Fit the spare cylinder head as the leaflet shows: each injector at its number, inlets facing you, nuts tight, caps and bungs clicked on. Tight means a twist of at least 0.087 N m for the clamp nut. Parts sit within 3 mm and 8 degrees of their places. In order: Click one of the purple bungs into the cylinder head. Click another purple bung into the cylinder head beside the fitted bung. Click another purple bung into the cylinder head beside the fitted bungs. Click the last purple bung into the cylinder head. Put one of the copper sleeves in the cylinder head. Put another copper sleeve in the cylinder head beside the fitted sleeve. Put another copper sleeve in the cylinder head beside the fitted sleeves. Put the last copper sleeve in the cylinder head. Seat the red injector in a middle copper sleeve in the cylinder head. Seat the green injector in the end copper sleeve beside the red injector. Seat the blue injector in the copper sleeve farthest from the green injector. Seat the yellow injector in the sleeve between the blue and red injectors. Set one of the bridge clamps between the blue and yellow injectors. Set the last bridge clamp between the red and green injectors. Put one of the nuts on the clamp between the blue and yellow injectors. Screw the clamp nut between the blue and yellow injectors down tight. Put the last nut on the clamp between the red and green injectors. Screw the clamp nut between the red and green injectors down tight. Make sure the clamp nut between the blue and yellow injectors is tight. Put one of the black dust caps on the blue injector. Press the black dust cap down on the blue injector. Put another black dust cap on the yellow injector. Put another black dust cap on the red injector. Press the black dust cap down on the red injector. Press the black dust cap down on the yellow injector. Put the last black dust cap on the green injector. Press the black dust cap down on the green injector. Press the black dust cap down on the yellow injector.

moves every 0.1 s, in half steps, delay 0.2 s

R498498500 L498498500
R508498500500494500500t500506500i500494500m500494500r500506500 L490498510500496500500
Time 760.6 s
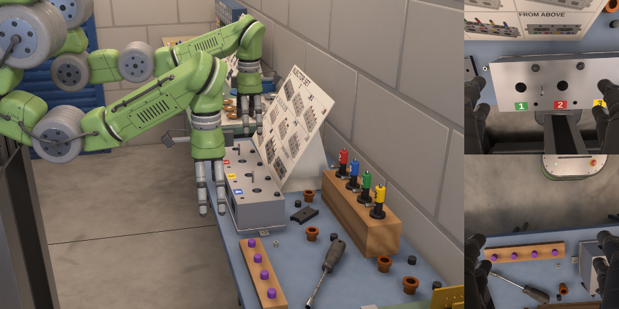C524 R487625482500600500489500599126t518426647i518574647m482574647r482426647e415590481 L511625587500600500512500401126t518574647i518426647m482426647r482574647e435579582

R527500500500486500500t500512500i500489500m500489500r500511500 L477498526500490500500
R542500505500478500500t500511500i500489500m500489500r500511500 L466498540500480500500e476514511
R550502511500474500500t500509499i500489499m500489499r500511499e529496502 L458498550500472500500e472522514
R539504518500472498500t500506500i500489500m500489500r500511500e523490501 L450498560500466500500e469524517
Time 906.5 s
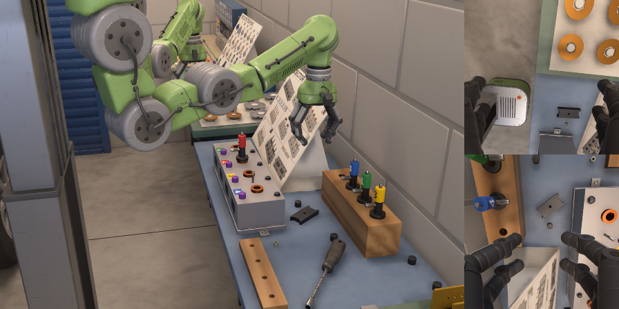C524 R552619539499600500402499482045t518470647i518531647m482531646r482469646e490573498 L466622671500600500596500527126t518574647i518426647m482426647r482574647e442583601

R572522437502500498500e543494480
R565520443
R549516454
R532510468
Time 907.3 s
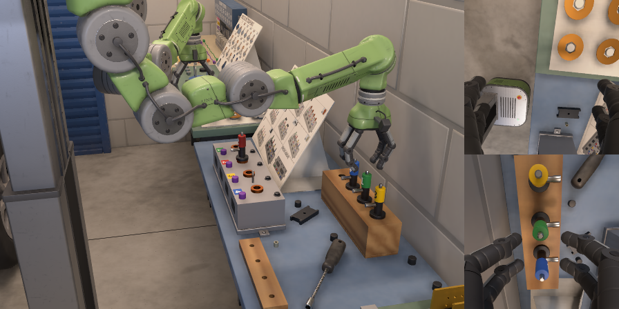C524 R577626519499600500402499482045t518470647i518531647m482531646r482469646e505572491 L466622671500600500596500527126t518574647i518426647m482426647r482574647e441583601

R498524498t500503500i500497500m500497500r500503500
R498546500t500509500i500491500m500492500r500508500
R498550500t500512500i500488500m500488500r500512500
R498536500t500512500i500487500m500488500r500512500
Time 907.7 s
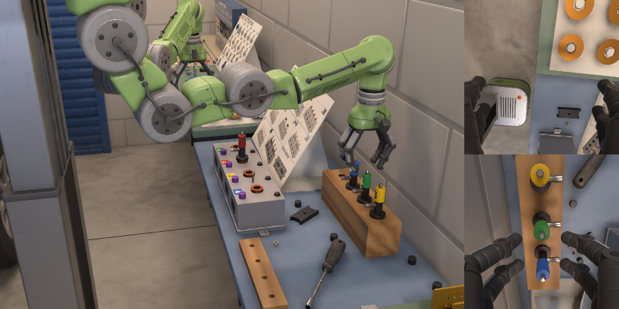C524 R577628519500600500402500482045t518470647i518531647m482530646r482469646e505573491 L466622671500600500596500527126t518574647i518426647m482426647r482574647e442583601

R498520498t500512500i500487500m500488500r500512500
Rt500505500i500494500m500490500r500511500
Rt500500499i500499499m500495500r500505500
Rt500503499i500495499m500499500r500501500
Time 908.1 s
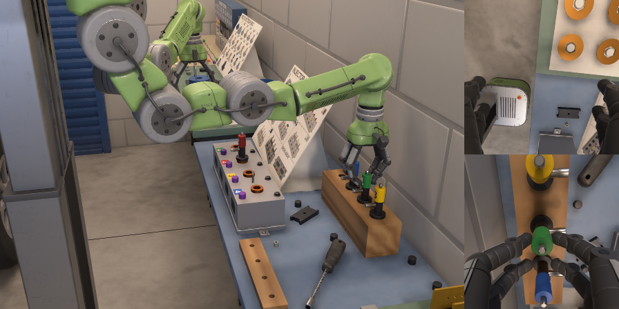C524 R577636519500600500402500482019t518484647i518518647m482517647r482482647e505577491 L466622671500600500596500526126t518574647i518426647m482426647r482574647e442583601

Rt500511496i500486495m500492496r500508496
Rt500517494i500478491m500483492r500517492
Rt500521491i500472487m500478489r500522489
R498494498m500484491r500516491
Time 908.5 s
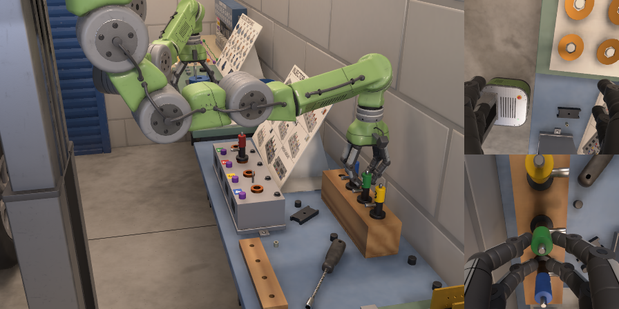C524 R577636519500600500402500482017t518484647i518518647m482511646r482489646e505577491 L466622671500600500596500527126t518574647i518426647m482426647r482574647e442583601

R497478497i500472487
R497456497m500485492
R500430498r500515492
R498412498
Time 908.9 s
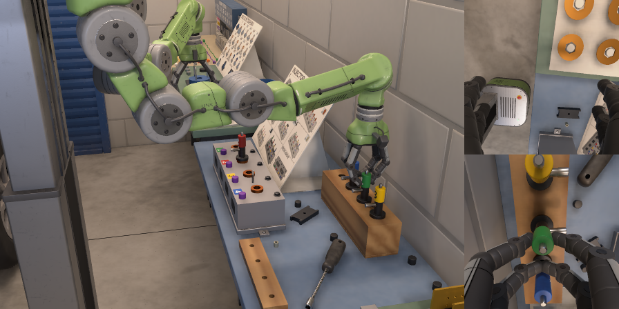C524 R577635519499600500402499482015t518486647i518517647m482505643r482495643e505577491 L466622671500600500596500527126t518574647i518426647m482426647r482574647e441583601

R498402498
R496400501
R483408516
R467420534e490464521
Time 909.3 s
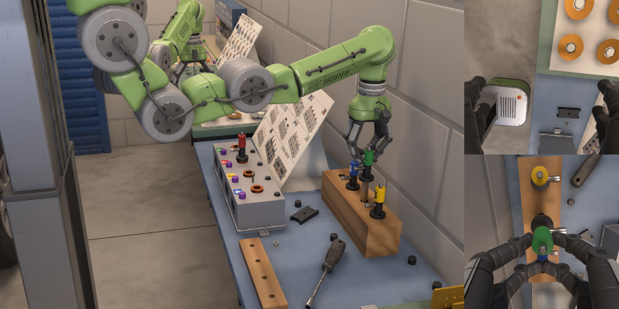C524 R577619519500600501402500482015t518486647i518517647m482505643r482495643e505568491 L466622671500600500596500527126t518574647i518426647m482426647r482574647e441583601

R445450555e477486528
R430476573e466500532
R423494579
R423498579
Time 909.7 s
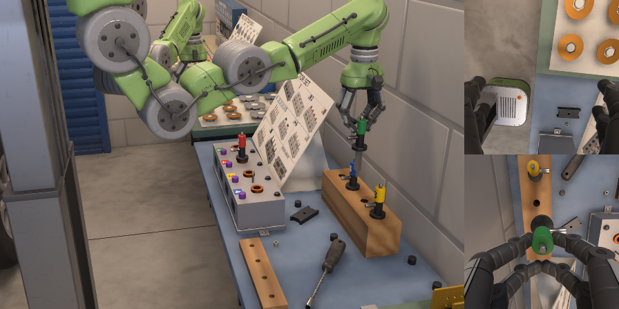C524 R571603526500600501402500482015t518486647i518517647m482505643r482495643e503561495 L466622671500600500596500527126t518574647i518426647m482426647r482574647e441583601

R423502579
R425504578
R425508578
R425508578
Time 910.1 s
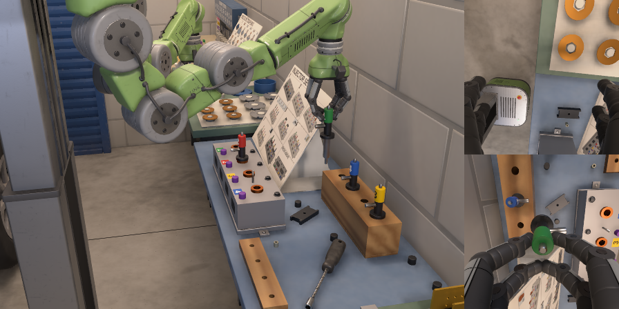C524 R555603544500600500402500482015t518486647i518517647m482505643r482495643e494564501 L466622671500600500596500527126t518574647i518426647m482426647r482574647e441583601

R423508579
R423508579
R425506578e472500541
R425506578e474496541
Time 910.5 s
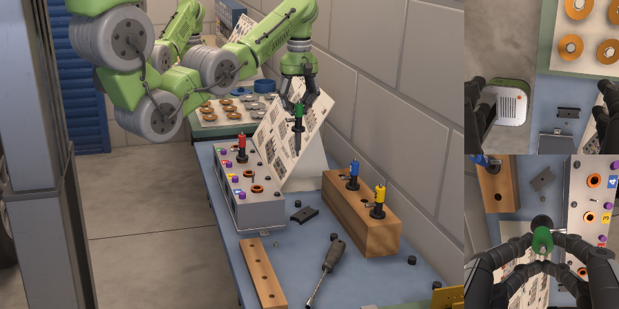C524 R537606563500600500402500482015t518486647i518517647m482505643r482495643e485567511 L466622671500600500596500527126t518574647i518426647m482426647r482574647e442583601

R425506578e475498543
R425508578
R427506578
R425506576
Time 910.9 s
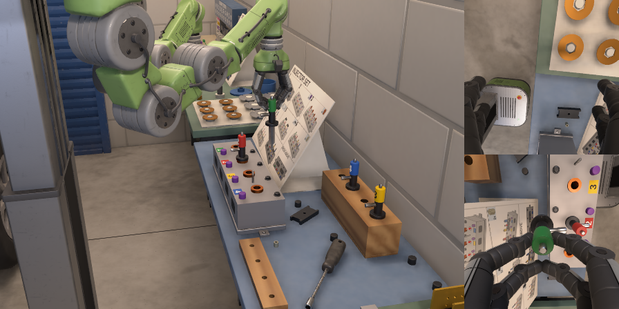C524 R523608579500600500402500482015t518486647i518517647m482505643r482495643e481567518 L466622671500600500596500527126t518574647i518426647m482426647r482574647e442583601

R428506573
R435504568
R448502551
R465500534
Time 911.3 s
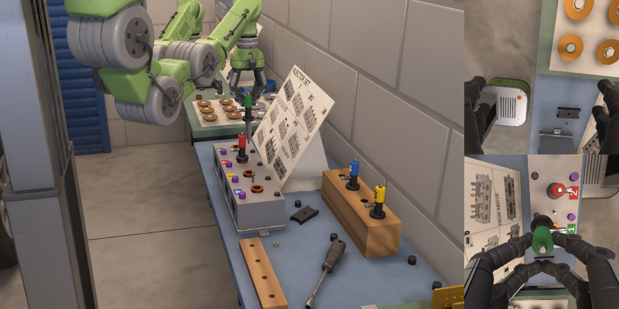C524 R506610598500600499402500482015t518486647i518517647m482505643r482495643e475567531 L466622671500600500596500527126t518574647i518426647m482426647r482574647e442583601

R481498516
hold
hold
hold
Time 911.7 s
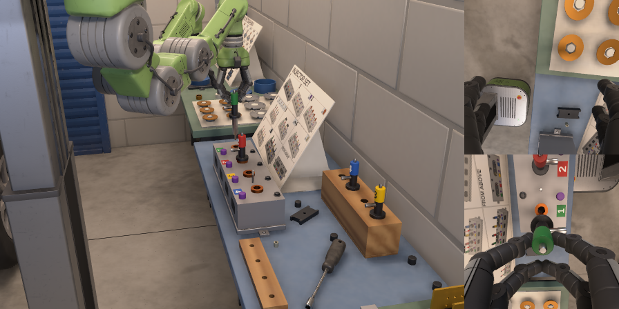C524 R500611605500600500402500482015t518486647i518517647m482505643r482495643e473567534 L466622671500600500596500527126t518574647i518426647m482426647r482574647e442583601

R499496496
hold
R499500494
R501504487
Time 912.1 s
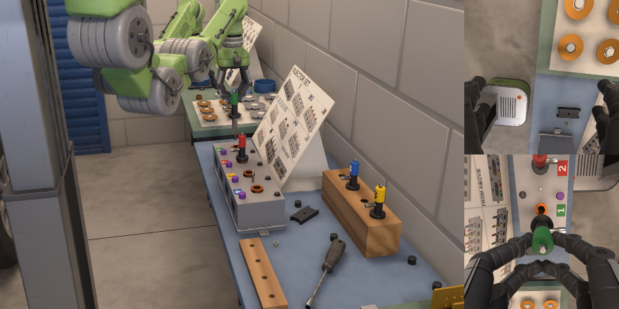C524 R500611605500600500402500482015t518486647i518517647m482505643r482495643e473567534 L466622671500600500596500527126t518574647i518426647m482426647r482574647e442583601

R502510483
R500512484
R500512490
R499510494
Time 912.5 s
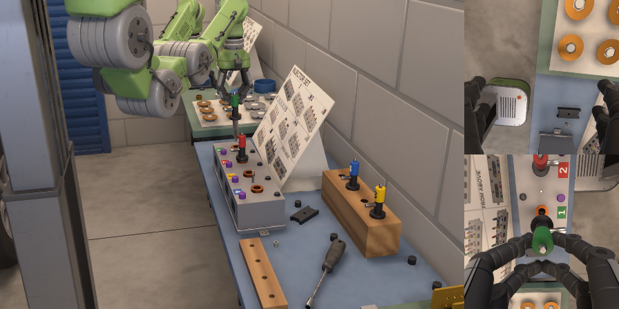C524 R501613603500600500402500482015t518486647i518517647m482505643r482495643e473569533 L466622671500600500596500527126t518574647i518426647m482426647r482574647e442583601

R497514497
R498520498
R498526498
R497532497
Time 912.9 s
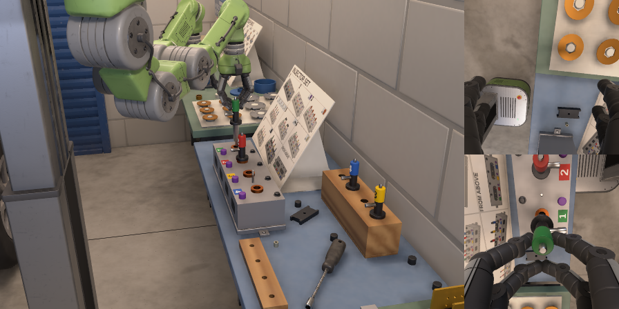C524 R501617602500600500402500482015t518486647i518517647m482505643r482495643e473572532 L466622671500600500596500527126t518574647i518426647m482426647r482574647e442583601

R497536497
R497538497
R499536496
R499534496
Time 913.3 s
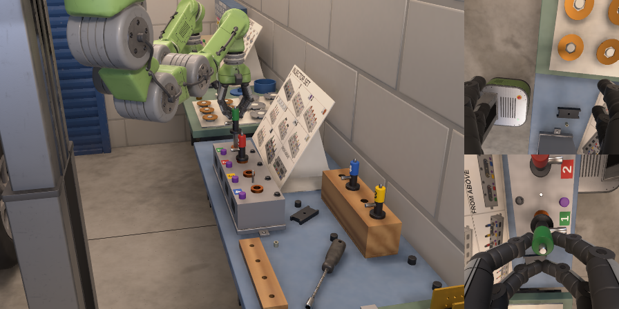C524 R501624602500600500402500482015t518486647i518517647m482505643r482495643e472576531 L466622671500600500596500527126t518574647i518426647m482426647r482574647e442583601

R499526496
R497520497
R497514497
R497510497
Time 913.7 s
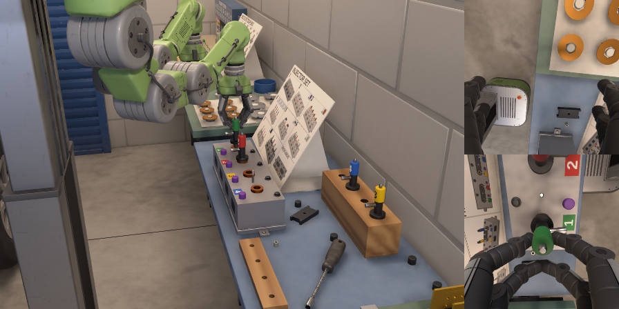C524 R501631602500600500402500482015t518486647i518517647m482505643r482495643e472580531 L466622671500600500596500527126t518574647i518426647m482426647r482574647e442583601

R500504498
hold
R497498497
hold
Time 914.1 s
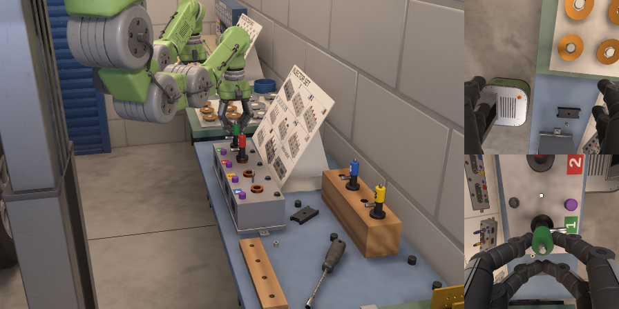C524 R501634602500600500402500482015t518486647i518517647m482505643r482495643e472581531 L466622671500600500596500527126t518574647i518426647m482426647r482574647e442583601

hold
R497502497t500510496i500485494m500492496r500508496 L498514498
Rt500499500i500499500m500499500r500501500 L498528498
Ri500501500m500501500r500499500 L498534498
R499500496t500499500i500502500m500501500r500499500 L498532498
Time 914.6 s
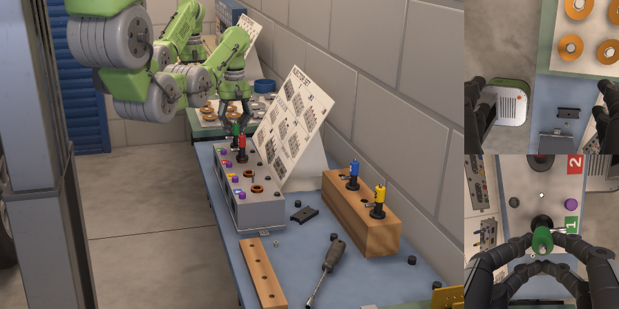C524 R501634602500600500402500482016t518486647i518517647m482505643r482495643e472581531 L466623671500600500596500526126t518574647i518426647m482426647r482574647e442583601

R499494496t500499500i500502500m500502500r500498500 L498518498
R499484496t500498500i500502500m500502500r500498500 L499504496
R497470497t500492499i500507499m500512501r500489501
R499454494t500488499i500511499m500518502r500482502
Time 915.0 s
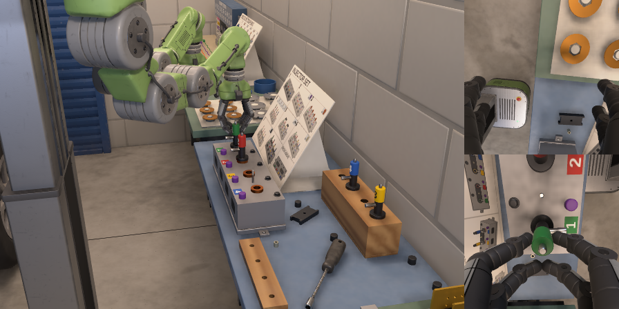C524 R501634602500600500402500482021t518483647i518520648m482508644r482492644e472581531 L466630671500600500596500527126t518574647i518426647m482426647r482574647e441588601

R508440482t500488499i500511499m500520502r500480502
R520434463i500506500
R535452437m500508501r500492501
R549476415
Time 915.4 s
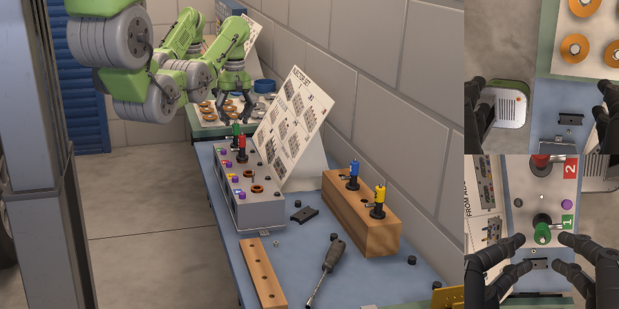C524 R502624600500600501402500482043t518471646i518530647m482525646r482475646e473577529 L466630671500600500596500527126t518574647i518426647m482426647r482574647e441588601

R554494404
R556498402
R559500405
R562500408e515492449 Le500502502
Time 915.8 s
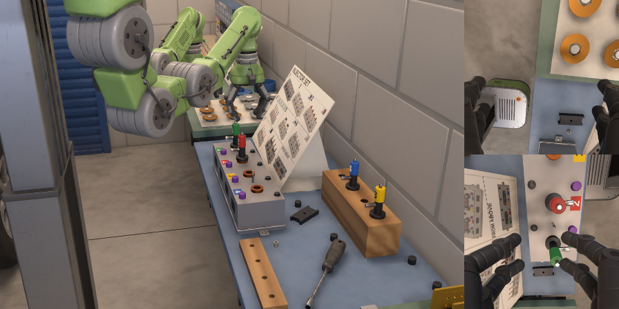C524 R511619585500600501402500482046t518469646i518531647m482530646r482470647e475578519 L466630671500600500596500527126t518574647i518426647m482426647r482574647e441588601

R566500411
R574498416
R581500423
R587498429
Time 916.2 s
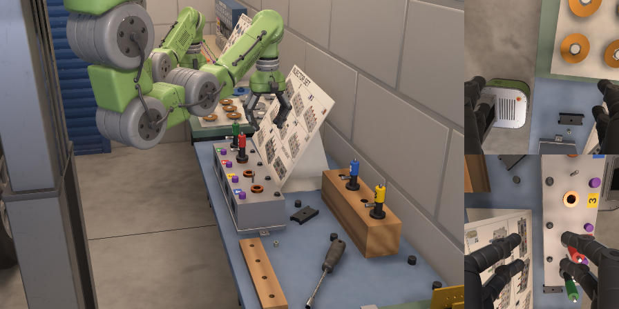C524 R524619566500600501402500482046t518469646i518531647m482530647r482470647e478578507 L466630671500600500596500527126t518574647i518426647m482426647r482574647e441588601

R590500437
R592500445
R595498448
R595496450
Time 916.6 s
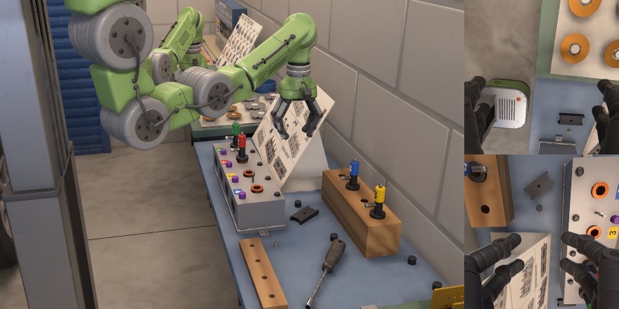C524 R543619551499600501402499482046t518469646i518531647m482530647r482470647e486576502 L466630671500600500596500527126t518574647i518426647m482426647r482574647e441588601

R592498453
R583498459
R566498467
R546498475
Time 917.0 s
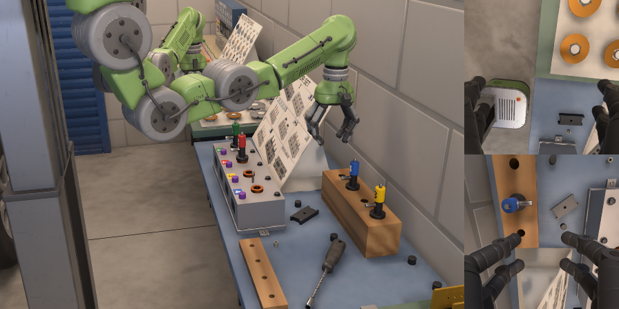C524 R563619541499600500402499482046t518469646i518531647m482530647r482470647e499572501 L466630671500600500596500527126t518574647i518426647m482426647r482574647e441588601

R522498487
hold
hold
hold
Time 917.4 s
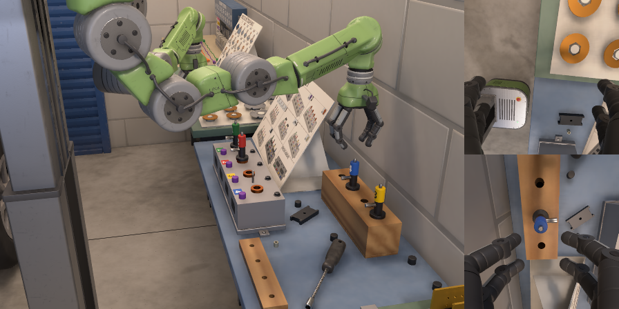C524 R574619536499600500402499482046t518469646i518531647m482530647r482470647e507569500 L466630671500600500596500526126t518574647i518426647m482426647r482574647e441588601

R499496496
R499490496 L500490498
R500476498e502474502 L500474498e500474502
R498460498e500456502 L497458497e500458502
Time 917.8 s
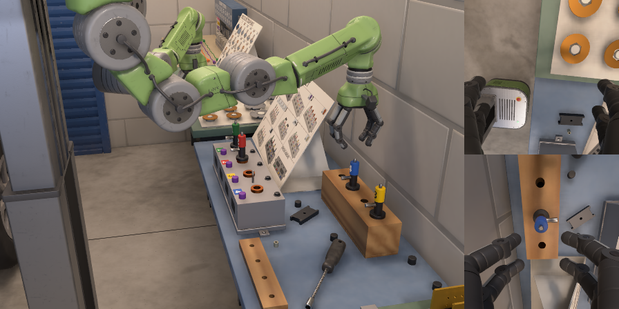C524 R574619536500600500402500482046t518469646i518531647m482530647r482470647e506569500 L466630671500600500596500527126t518574647i518426647m482426647r482574647e441588601

R495446497e500446502 L497446497e500448502
R495442497e502446502 L497442497e501446504
R497442497e505448503 L498442498e501448504
R500452498e503454503 L500452498e501454504
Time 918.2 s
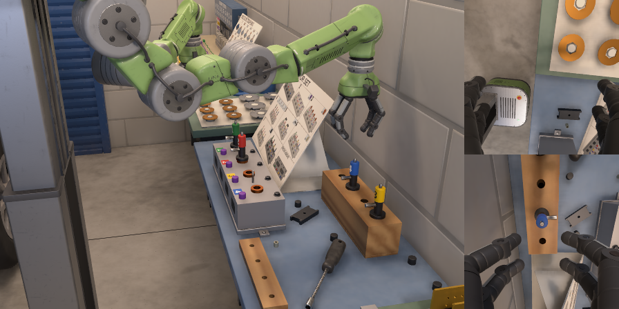C524 R574611536500600500402500482046t518469646i518531647m482530647r482470647e506561500 L466622671500600500596500527126t518574647i518426647m482426647r482574647e441580601

R500458498e502456502 L500458498e500458502
R498460498e502458502 L499458496e500460502
R497466497e500464502 L497466497e500466502
R497480497e500478502 L497480497e500478500
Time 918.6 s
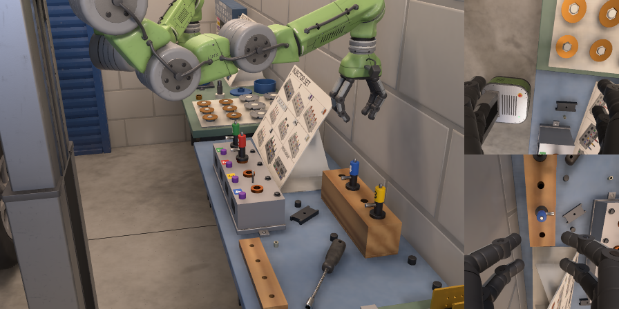C524 R574601536500600500402500482046t518469646i518531647m482530647r482470647e507551500 L466611671500600500596500527126t518574647i518426647m482426647r482574647e441570601

hold
R497500497
hold
hold
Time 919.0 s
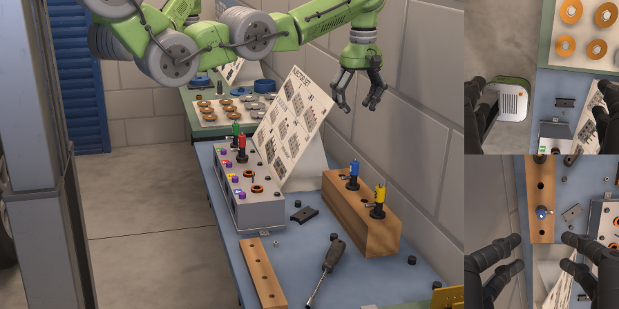C524 R574596536500600500402500482046t518469646i518531647m482530647r482470647e506546500 L466607671500600500596500526126t518574647i518426647m482426647r482574647e441565601

R498516498
R497538497500500498500
R497566497
R499584496
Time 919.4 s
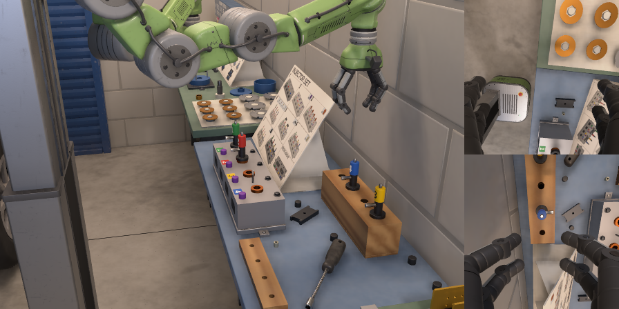C524 R574598536500600500402500482046t518469646i518531647m482530647r482470647e506547500 L466607671500600500596500526126t518574647i518426647m482426647r482574647e441565601

R498594498
R500588498
R500570498
R497548497
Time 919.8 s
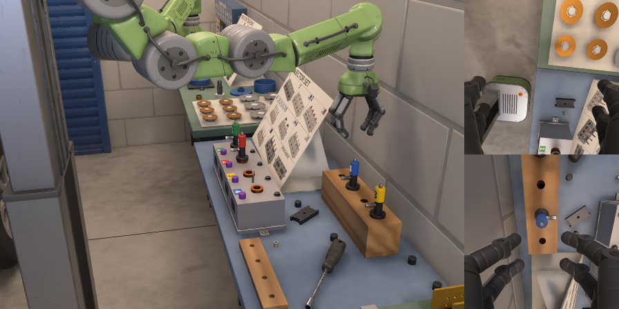C524 R574617536500600499402500482046t518469646i518531647m482531647r482470647e506558500 L466607671500600500596500527126t518574647i518426647m482426647r482574647e441565601

R497524497
hold
hold
hold
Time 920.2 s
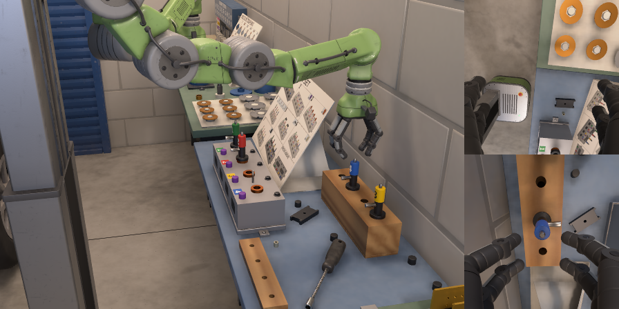C524 R574626536500600500402500482046t518469646i518531647m482531647r482470647e505561500 L466607671500600500596500526126t518574647i518426647m482426647r482574647e441565601

R498524498t500502501i500497500m500497500r500503500
R496546499500500502500t500508501i500491500m500492500r500508500
R496550499t500511500i500488500m500488500r500512500
R498536498t500513500i500487500m500488500r500512500
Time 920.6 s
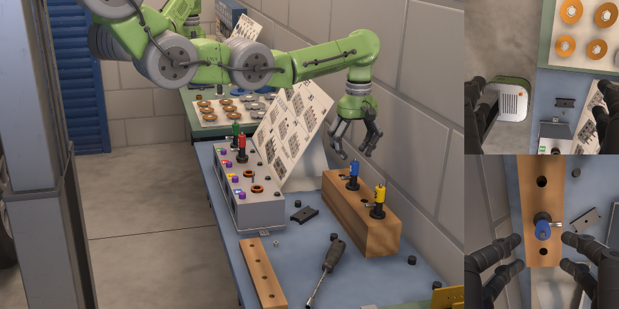C524 R574630536500600500402500482044t518470647i518530647m482529647r482471647e506562500 L466607671500600500596500527126t518574647i518426647m482426647r482574647e441565601

R495520497t500513500i500487500m500488500r500512500
Rt500502499i500497499m500498499r500503499
Rt500506497i500490496m500491496r500509496
R498498498t500512493i500481490m500484492r500516492
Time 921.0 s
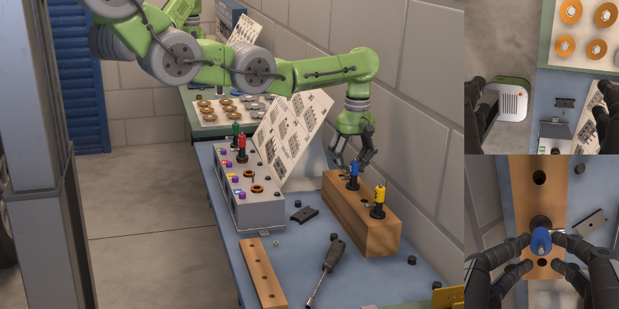C524 R574636536499600500402499482019t518483647i518518647m482517647r482483647e506563500 L466607671500600500596500526126t518574647i518426647m482426647r482574647e441565601

Rt500518492i500476489m500479490r500521490
Ri500478490m500485493r500515493
Ri500477490m500488495r500512495
hold
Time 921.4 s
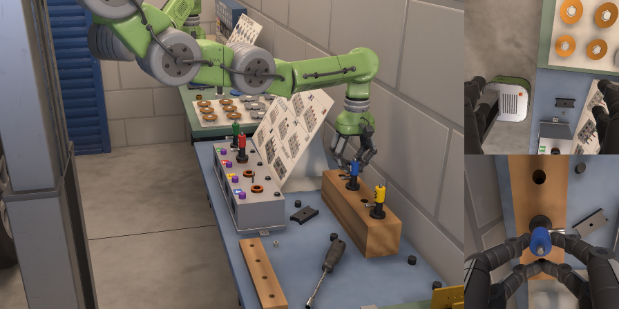C524 R574637536499600500402499482016t518483646i518516646m482506642r482494642e506564500 L466607671500600500596500527126t518574647i518426647m482426647r482574647e441565601

hold
R497492497r500512494
R497476497
R497454497
R497432497
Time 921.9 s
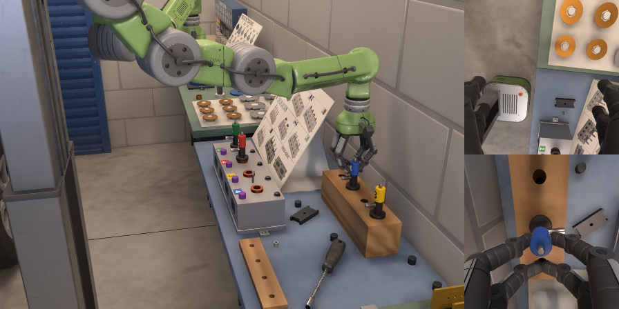C524 R574636536499600500402499482016t518484646i518516646m482506642r482495642e506564500 L466607671500600500596500527126t518574647i518426647m482426647r482574647e441565601

R498412498
R496402499
R485404499e496458501 Le502502502
R454426498
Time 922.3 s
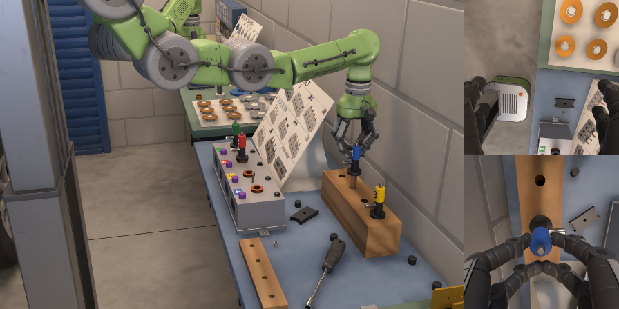C524 R574621536500600500402500482016t518484646i518516646m482506642r482495642e505559500 L466607671500600500596500527126t518574647i518426647m482426647r482574647e441565601

R422450499
R397478498
R389494498
R385506499
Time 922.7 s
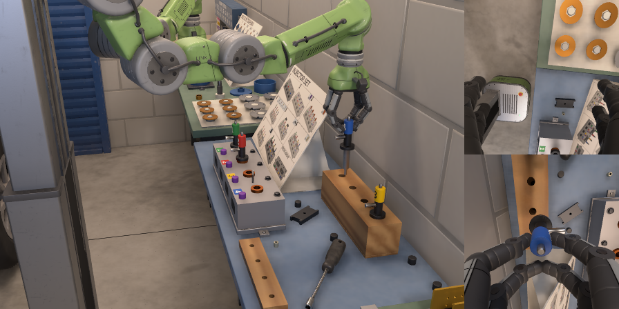C524 R563607537501600501402501482016t518484646i518516646m482506642r482495642e494559497 L466607671500600500596500527126t518574647i518426647m482426647r482574647e441565601

R385508501
R387510500
R389510500
R391510500
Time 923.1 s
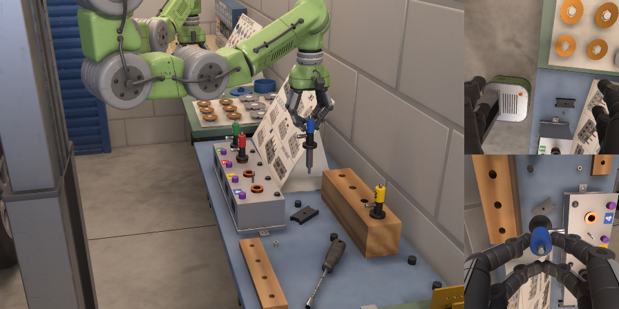C524 R539608537501600501402501482016t518484646i518516646m482506642r482495642e476566491 L466607671500600500596500527126t518574647i518426647m482426647r482574647e441565601

R400510500
R420508499
R444504498
R469502499e486494491 Le500502502
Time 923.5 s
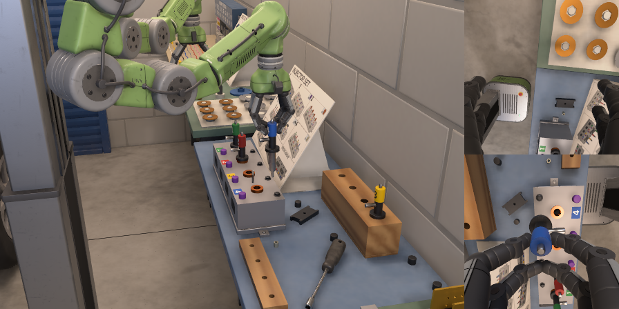C524 R518610537501600500402501482016t518484646i518516646m482506642r482495642e463570485 L466607671500600500596500527126t518574647i518426647m482426647r482574647e441565601

hold
hold
hold
hold
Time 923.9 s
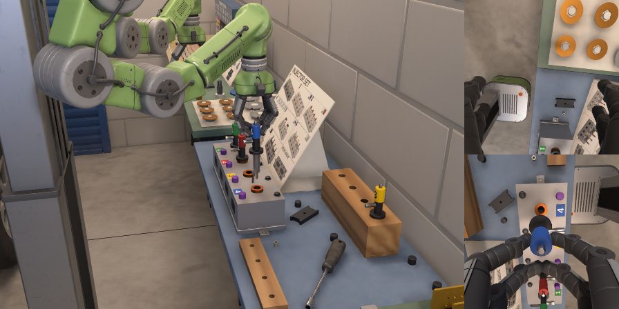C524 R513611538500600500402500482016t518484646i518516646m482506642r482495642e461570484 L466607671500600500596500527126t518574647i518426647m482426647r482574647e441566601

hold
hold
R495498497
hold
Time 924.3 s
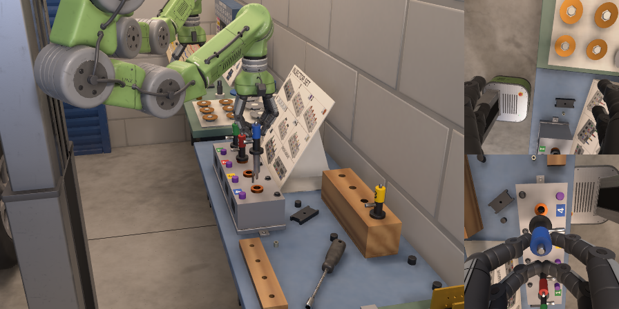C524 R513611538500600500402500482016t518484646i518516646m482506642r482495642e461570484 L466607671500600500596500527126t518574647i518426647m482426647r482574647e441566601

hold
hold
R498504490
R498510482
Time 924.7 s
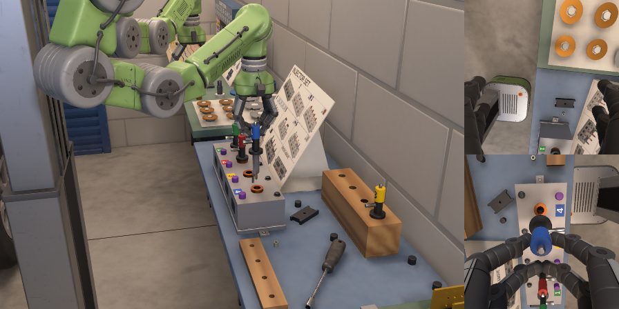C524 R512611537500600500402500482016t518484646i518516646m482506642r482495642e461570484 L466607671500600500596500527126t518574647i518426647m482426647r482574647e441566601

R498512482
R499510488
R499512494
R499514496
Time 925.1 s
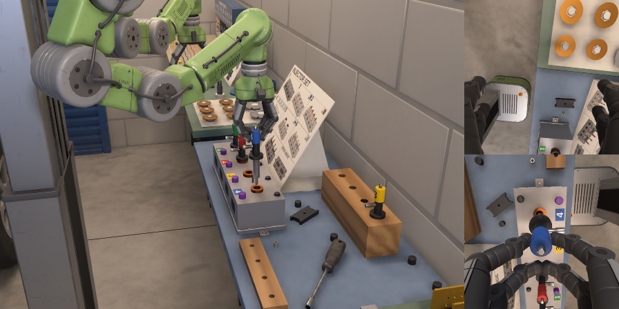C524 R512614535499600500402499482016t518484646i518516646m482506642r482495642e460571482 L466607671500600500596500527126t518574647i518426647m482426647r482574647e441566601

R498518498
R498522498
R497528497
R497534497
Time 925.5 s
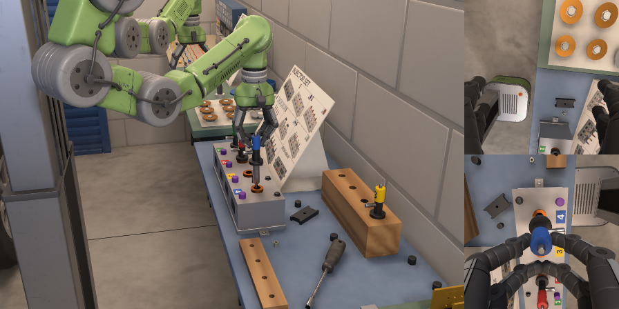C524 R512619535499600500402499482016t518484646i518516646m482506642r482495642e459574482 L466607671500600500596500527126t518574647i518426647m482426647r482574647e441566601

R497540497
R500540498
R500534498
R497530497
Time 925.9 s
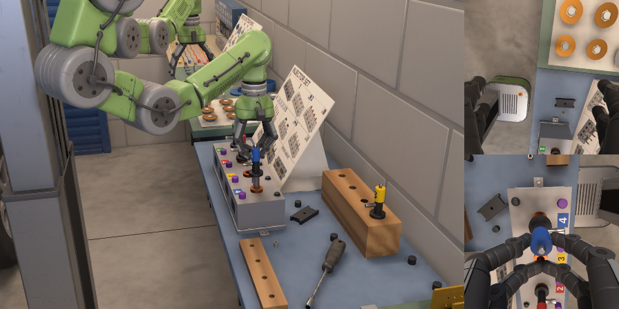C524 R512626535499600500402499482016t518484646i518516646m482506642r482495642e459577481 L466607671500600500596500527126t518574647i518426647m482426647r482574647e441566601

R497524497
R498518498
R498512498
R497508497
